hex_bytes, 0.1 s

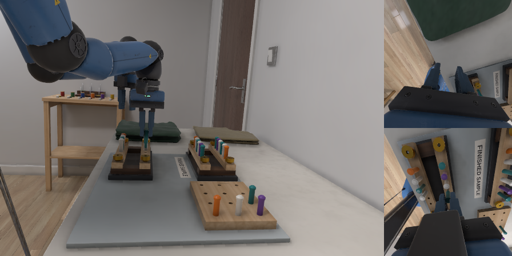R -124 168 809, 0 100 0, 99 0 15, 14. L -242 128 1070, 0 100 0, 93 0 -37, 38. Base. Camera 1067, 1 18 98, 100 -7 0

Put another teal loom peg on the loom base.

7F780782A800800800FFF80080080080080080098B800800800
